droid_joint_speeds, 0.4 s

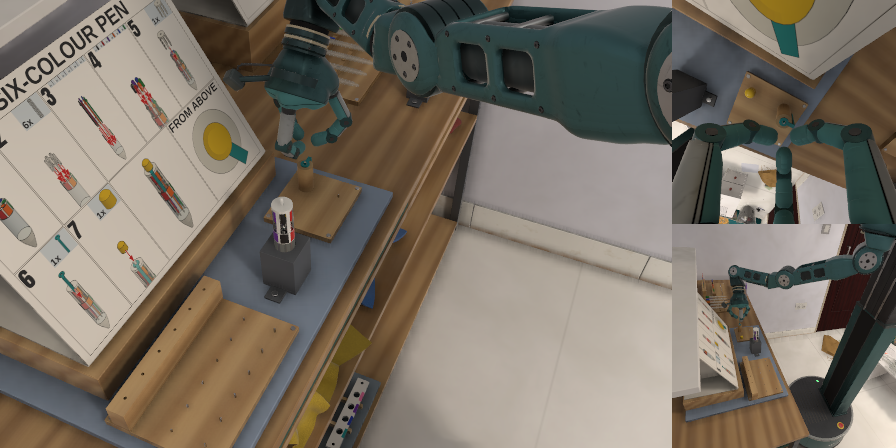R joints 34 58 31 34 -112 60, 545 -250 106, 0 0 -100, 4 -100 0, 17, tips 0 -17 136, 15 8 136, -15 8 137. Torso joints 676. Base. Camera 146 419 760, 32 -61 -73, -89 -46 0

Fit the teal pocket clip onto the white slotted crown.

[0.00, -0.01, 0.05, 0.01, -0.03, 0.02, 0.88, 0.000, 0.000, 0.000, 0.000, 0.000, 0.000, 0.000, 0.000, 0.000, -0.059, 0.000, 0.000, 0.000]
